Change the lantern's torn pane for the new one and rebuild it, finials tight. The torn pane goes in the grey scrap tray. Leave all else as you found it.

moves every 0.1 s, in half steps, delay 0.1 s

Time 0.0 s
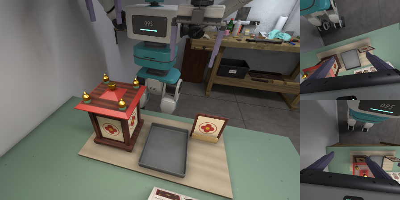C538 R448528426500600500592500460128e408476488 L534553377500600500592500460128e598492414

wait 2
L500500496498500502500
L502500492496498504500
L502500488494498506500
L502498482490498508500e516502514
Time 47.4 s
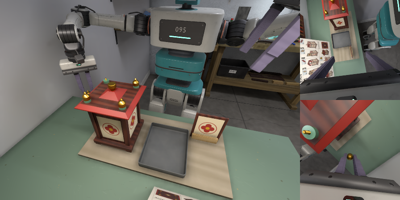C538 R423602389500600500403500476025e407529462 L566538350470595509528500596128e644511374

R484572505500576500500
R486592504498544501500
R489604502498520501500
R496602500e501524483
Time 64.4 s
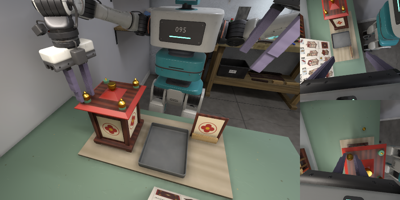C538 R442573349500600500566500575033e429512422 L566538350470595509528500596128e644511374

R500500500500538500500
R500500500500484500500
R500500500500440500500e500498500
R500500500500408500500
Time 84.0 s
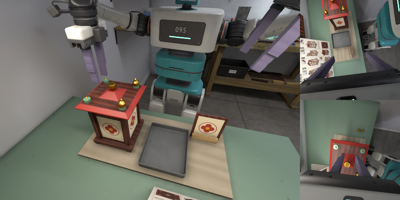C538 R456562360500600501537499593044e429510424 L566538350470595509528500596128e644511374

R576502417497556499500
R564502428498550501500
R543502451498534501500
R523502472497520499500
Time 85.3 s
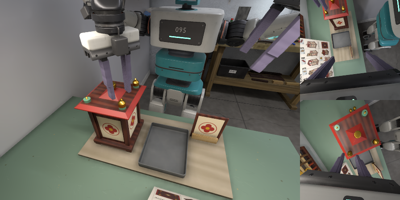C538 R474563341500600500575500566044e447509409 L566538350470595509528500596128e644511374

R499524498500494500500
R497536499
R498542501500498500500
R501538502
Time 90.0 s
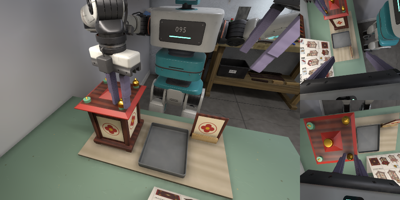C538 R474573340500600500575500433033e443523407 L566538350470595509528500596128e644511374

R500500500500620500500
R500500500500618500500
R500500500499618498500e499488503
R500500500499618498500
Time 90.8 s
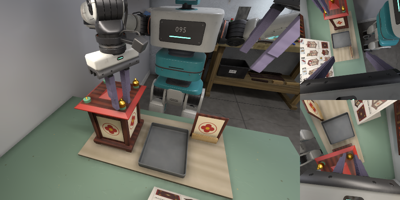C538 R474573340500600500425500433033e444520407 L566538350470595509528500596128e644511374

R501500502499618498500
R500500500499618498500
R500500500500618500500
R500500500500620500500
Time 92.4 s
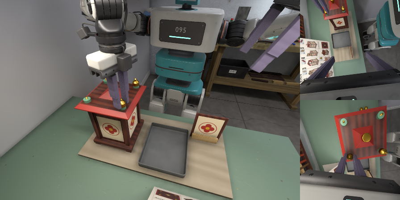C538 R474573340500600500542500591025e444514409 L566538350470595509528500596128e644511374

R500500500500388500500
R500500500500382500500
R500500500501382502500
R500500500501382502500
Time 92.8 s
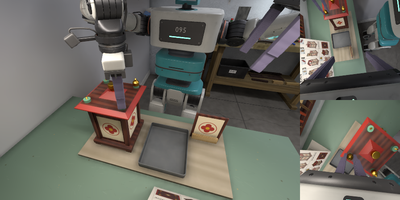C538 R474573340500600500458500591025e444517408 L566538350470595509528500596128e644511374

R501500502500382500500
R499500503502380499500
R499500503502380499500
R499500503501382502500
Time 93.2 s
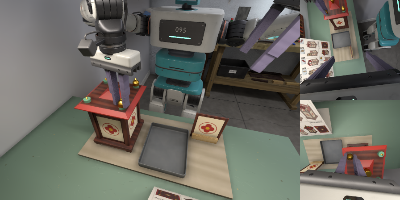C538 R474573340500600500403500524025e444519408 L566538350470595509528500596128e644511374

R499500503501382502500
R499500503501380502500
R498500501501380502500
R498500501501382502500
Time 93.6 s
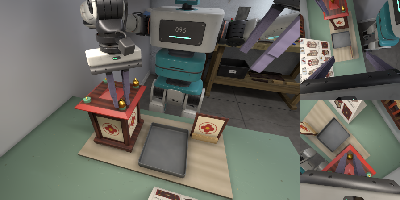C538 R474573340500600500421500439025e443520408 L566538350470595509528500596128e644511374

R498500501501382502500
R498500501501382502500
R498500501501382502500
R498500501501382502500
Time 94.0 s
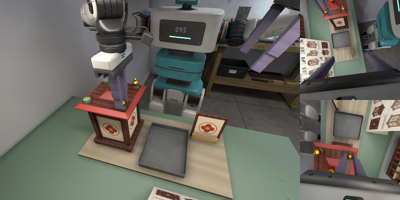C538 R474573340500600500486500401025e443521407 L566538350470595509528500596128e644511374

R498500501501380502500
R498500501500380500500
R498500501501382502500
R498500501501382502500
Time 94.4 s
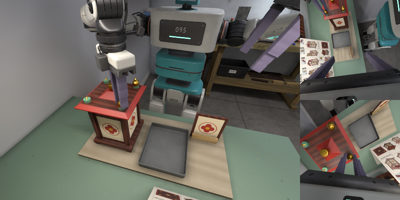C538 R474573340500600499576499435025e443523407 L566538350470595509528500596128e644511374

R498500501501388502510
R498500501501420502508
R500500500501456502500
R500502500501482502500
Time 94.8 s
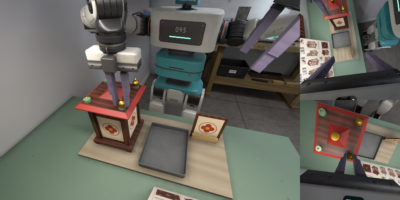C538 R474573340500600499599499488026e443523407 L566538350470595509528500596128e644511374

R500502500500494500500
R500500500
hold
hold
hold
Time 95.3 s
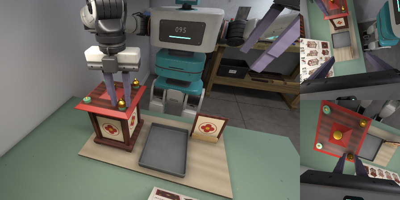C538 R474573341500600499600500493033e443523407 L566538350470595509528500596128e644511374

hold
R500500500500534500500
R500500500500570500500
R500500500500594500500e503490498
R500500500500610500500
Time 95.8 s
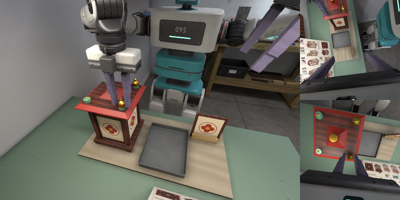C538 R474573341500600500592500460033e443523407 L566538350470595509528500596128e644511374

R500500500500618500500
R500500500500618500500
R500500500499618498500
R500500500499620498500
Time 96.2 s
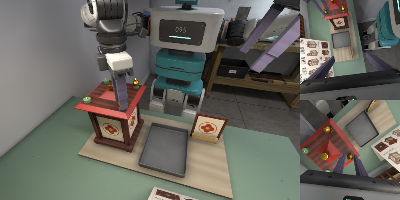C538 R474573340500600500528500404033e443522407 L566538350470595509528500596128e644511374

R498500501500620500500
R500500500500618500500
R500500500498618501500
R500500500498618501500
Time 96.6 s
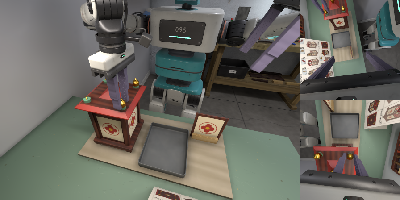C538 R474573341500600500442500418033e443521407 L566538350470595509528500596128e644511374

R500498500499618498500e501486502
R500500500499620498500
R500500500500620500500
R500500500500618500500
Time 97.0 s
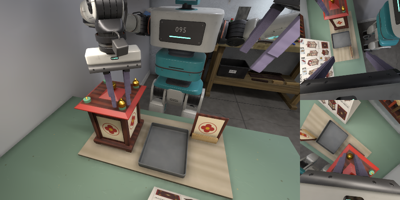C538 R474573341500600500400500494033e444519408 L566538350470595509528500596128e644511374

R502498499500618500500
R500500500500618500500
R500502500500618500500
R500500500500618500500
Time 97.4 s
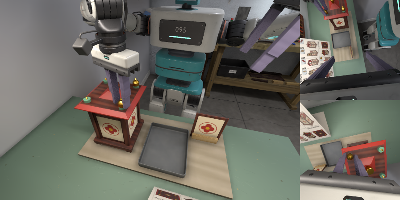C538 R474573340500600500433500574033e444517408 L566538350470595509528500596128e644511374

R500500500500620500500
R500500500500620500500
R500500500500618500500
R500500500500612500486
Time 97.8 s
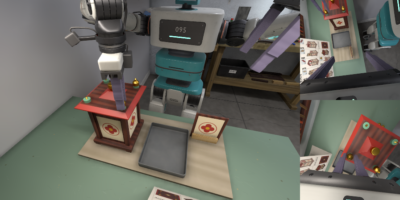C538 R474573340501600500516500599033e444516409 L566538350470595509528500596128e644511374

R500500500500580500500
R500500500500538500500
R500500500500484500500
R500500500500440500500
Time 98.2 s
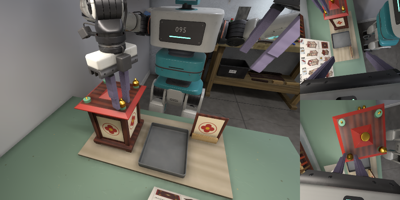C538 R474573340500600500558500581025e444515409 L566538350470595509528500596128e644511374

R500500500500408500500
R500500500500390500500
R500500500500382500500
R500500500500380500500
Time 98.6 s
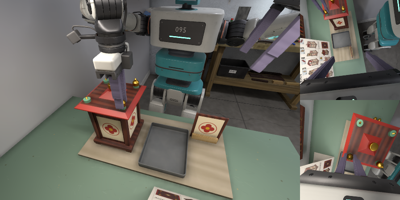C538 R474573340500600500491500600025e444517408 L566538350470595509528500596128e644511374

R501500502500382500500
R501500502500382500500
R499500503501380502500
R499500503501380502500
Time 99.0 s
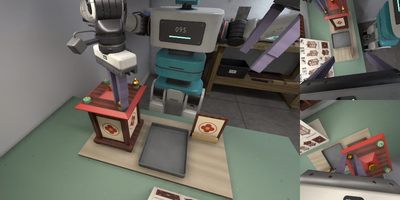C538 R474573340500600500423500564025e444518408 L566538350470595509528500596128e644511374

R499500503500382500500
R499500503500382500500e499502498
R499500503501380502500
R499500503501380502500
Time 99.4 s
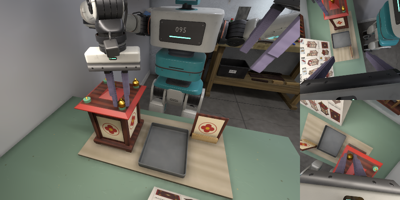C538 R474573340500600500405500469025e443520408 L566538350470595509528500596128e644511374

R498500501501382502500
R498500501501382502500
R498500501501382502500
R498500501501380502500
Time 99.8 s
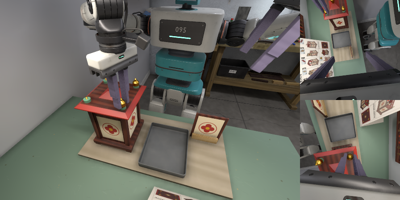C538 R474573340500600500464500407025e443521407 L566538350470595509528500596128e644511374

R498500501501380502500
R498500501500382500500
R498500501500382500500
R498500501501382502500
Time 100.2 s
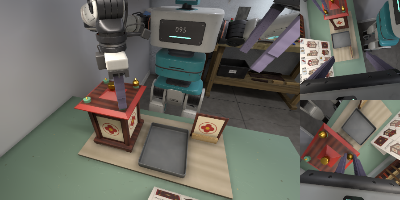C538 R474573340500600499541499409025e443522407 L566538350470595509528500596128e644511374

R498500501501382502500
R498500501501388502510
R498500501501418502508
R500500500500460500500
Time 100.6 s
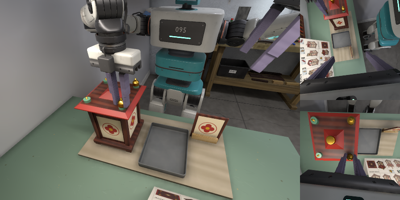C538 R474573341500600500598500480025e443523407 L566538350470595509528500596128e644511374

R500500500500516500500
R500500500501562502500
R500500500501592502500
R502500499500610500500
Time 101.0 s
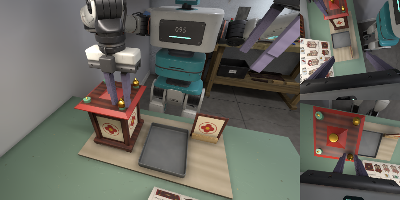C538 R474573341500600500592500460033e443523407 L566538350470595509528500596128e644511374

R500498500497618499500e498490501
R500498500498618501500
R500500500500618500500
R500502500499618498500
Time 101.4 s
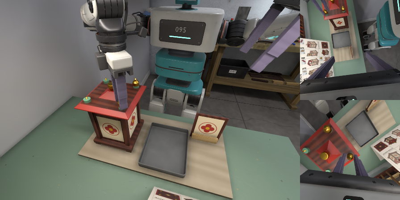C538 R474572340499600500538500408033e443521407 L566538350470595509528500596128e644511374

R500500500499620498500
R498500501500620500500
R500500500500618500500
R500500500500618500500
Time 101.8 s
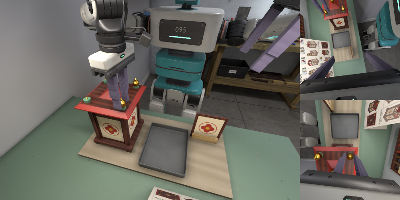C538 R474573341500600500442500418033e444521407 L566538350470595509528500596128e644511374

R500500500500618500500e500488504
R500500500498618501500
R500498500498620501500
R500500500499620498500
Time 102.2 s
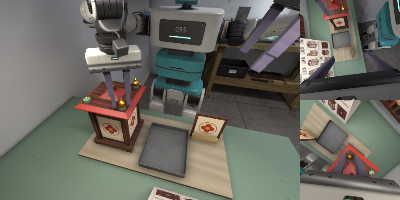C538 R474573341499600500400499494033e444518408 L566538350470595509528500596128e644511374

R499500498499618498500
R500500500500618500500
R501500502500618500500
R500500500500618500500
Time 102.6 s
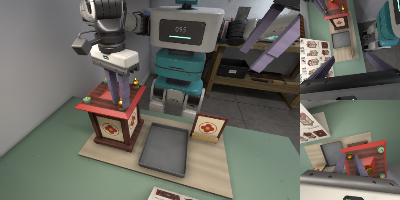C538 R474573341500600500433500574033e444517408 L566538350470595509528500596128e644511374

R500500500500618500500
R502500499500620500500
R500500500500620500500
R500500500500612500486
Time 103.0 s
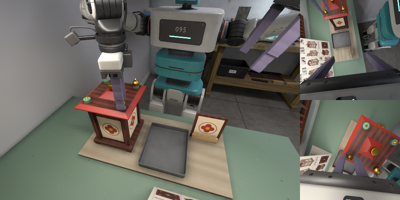C538 R474573340500600500516500599033e444516409 L566538350470595509528500596128e644511374

R500500500500580500500
R500500500500544500500
R500500500500518500500
hold
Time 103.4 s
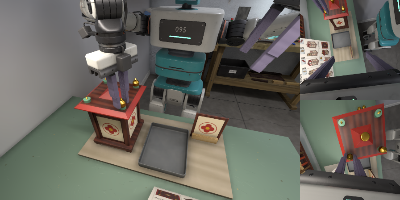C538 R474573340500600500562500578025e444515409 L566538350470595509528500596128e644511374

hold
hold
hold
R500500500500466500500
R500500500500430500500
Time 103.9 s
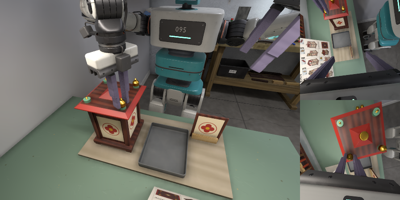C538 R474573340500600500555500584025e444515409 L566538350470595509528500596128e644511374

R500500500500406500500
R500500500500390500500e501504497
R500500500500382500500
R501500502501382502500
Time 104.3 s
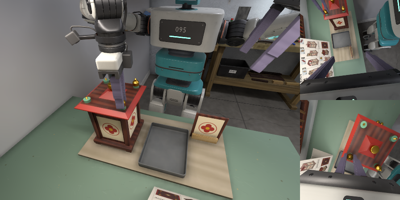C538 R474573340500600500479500598025e444516408 L566538350470595509528500596128e644511374

R501500502501382502500
R501500502500380500500
R501500502502380499500
R499500503503382501500
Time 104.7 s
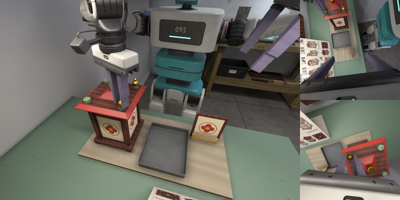C538 R474573340500600500416500555025e444518408 L566538350470595509528500596128e644511374

R499500503501382502500
R499500503501380502500
R499500503503380501500
R499500503503382501500
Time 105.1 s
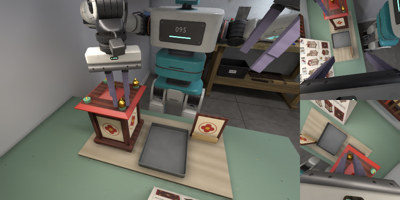C538 R474573340500600500409500458025e444520407 L566538350470595509528500596128e644511374

R498500501501382502500
R498500501500382500500
R498500501500382500500
R498500501501382502500
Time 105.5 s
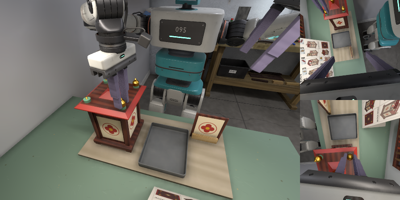C538 R474573340500600500475500403025e443521407 L566538350470595509528500596128e644511374

R498500501501380502500
R498500501500380500500
R498500501500382500500
R498500501501382502500
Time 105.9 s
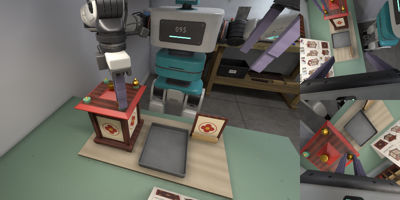C538 R474573340500600500560499420025e443523407 L566538350470595509528500596128e644511374

R497500499501382502500
R497500499501388502510
R497500499501420502508
R499500498500460500500
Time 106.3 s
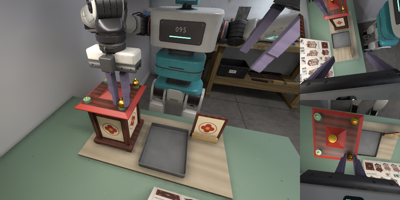C538 R474573341500600500599500485025e443523407 L566538350470595509528500596128e644511374

R499500498500514500500
R500500500500560500500
R501500502501594502500
R501500502500612500500e499488503
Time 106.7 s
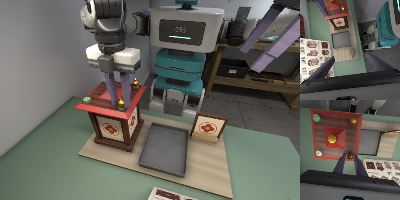C538 R474573340500600500587500451033e443523407 L566538350470595509528500596128e644511374

R502500499498618501500
R500498500498618501500
R501500502500618500500
R500500500499618498500
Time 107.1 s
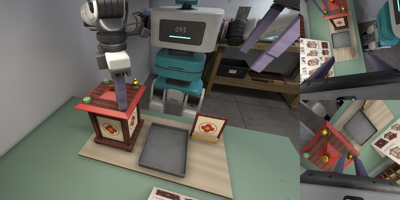C538 R474572341499600500517500401033e443521407 L566538350470595509528500596128e644511374

R499500498499618498500
R500500500500620500500
R500500500500620500500
R500498500500618500500
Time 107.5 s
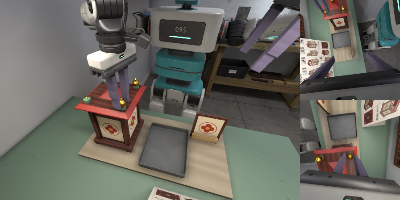C538 R474573341500600500433500425033e444520407 L566538350470595509528500596128e644511374

R500498500497618499500
R500500500498618501500
R500502500500618500500
R500500500500618500500
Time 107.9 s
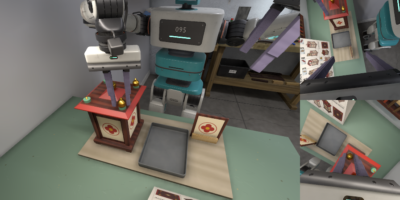C538 R474572340500600500400500505033e444519407 L566538350470595509528500596128e644511374

R500500500500620500500
R500500500500620500500e502488503
R500500500500618500500
R500500500498618501500
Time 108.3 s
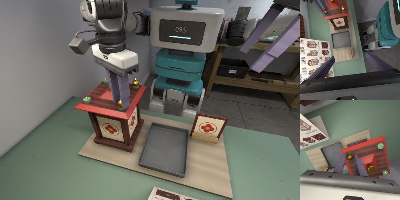C538 R474572340500600501441500581033e444517408 L566538350470595509528500596128e644511374

R500500500498618501500
R500500500499618498500
R500500500499620498500
R500500500500612500486
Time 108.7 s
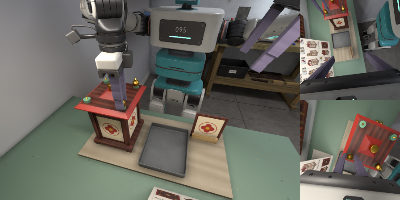C538 R474573340500600500527500596033e444515409 L566538350470595509528500596128e644511374

R500500500500580500500
R500500500500538500500
R500500500500486500500
R500500500500440500500
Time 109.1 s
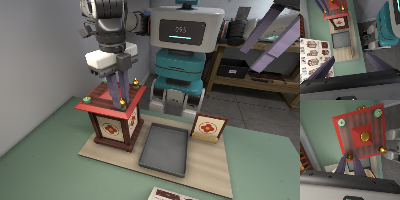C538 R474573340500600500554500584025e444515409 L566538350470595509528500596128e644511374

R500498500500406500500
R500498500500388500500
R500498500500382500500
R500500500501382502500
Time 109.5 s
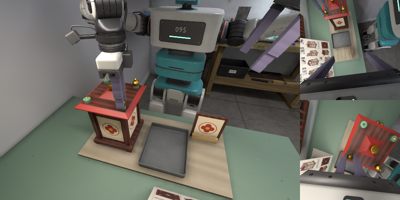C538 R474572340500600500479500598025e444517408 L566538350470595509528500596128e644511374

R500500500501382502500
R498500501500382500500
R499498503502382499500
R499498503501380502500
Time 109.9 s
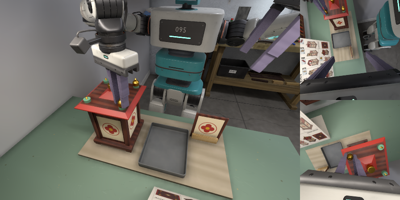C538 R474572340500600500411500546025e444519408 L566538350470595509528500596128e644511374

R499498503501380502500
R498498501501382502500
R498500501503382501500
R498500501501382502500
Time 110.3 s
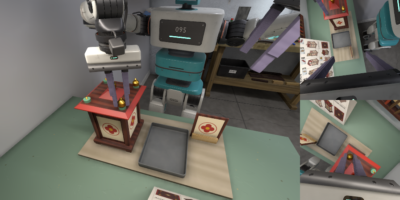C538 R474572340500600500409500459025e444520407 L566538350470595509528500596128e644511374

R498500501501380502500
R498500501500380500500
R498498501500382500500
R498498501501382502500
